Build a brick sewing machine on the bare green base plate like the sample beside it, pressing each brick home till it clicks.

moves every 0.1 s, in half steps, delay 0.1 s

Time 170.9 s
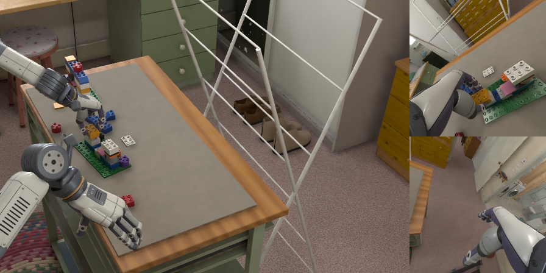C538 R465730467500600500600500492096t515488623i521606624m504606625r487607622l472604602e399713404 L428784626500600500423500436028t515476624i524434626m506432625r490459561l478460556e334718646

hold
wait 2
L500502502498498498500
L500506502497496496500
L500506502497496496500
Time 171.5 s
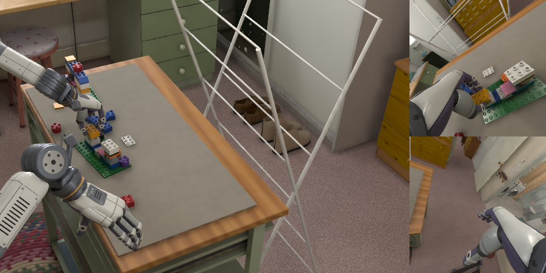C538 R465730467500600500600500492096t515488623i521606624m504606625r487607622l472604602e399713404 L428784627501600499424500436028t515476624i524434626m506432625r490459561l478460556e334718646

L500506500
L500506500
L500506500
L500504500
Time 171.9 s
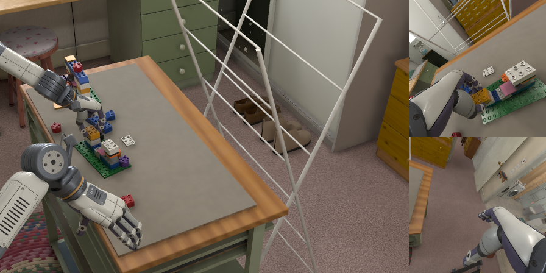C538 R465730467500600500600500492096t515488623i521606624m504606625r487607622l472604602e399713404 L428785627502600498424501435028t515476624i524434626m506432625r490459561l478460556e334718646

hold
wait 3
L500506500t503484496i498510497m500505499
L500510500t504470490i497517494m499511496r499500499l500500499
L500516500t506457481i496524491m499518493r499499498l500500498
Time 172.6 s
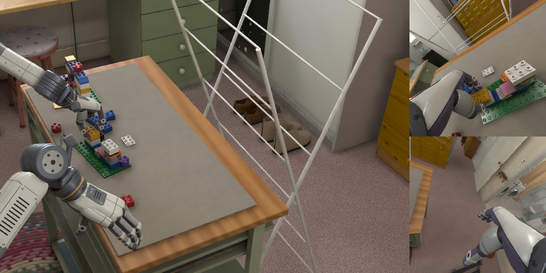C538 R465730467500600500600500492096t515488623i521606624m504606625r487607622l472604602e399713404 L428785627502600498424501435027t515475624i524434626m506433624r490459561l478460555e334718646

L500522500t506457480i497524490r500500497l500499498
L500526502r500499497l501499498
L500528502l501499498
Lt505458480i495523491m499518492r500499498
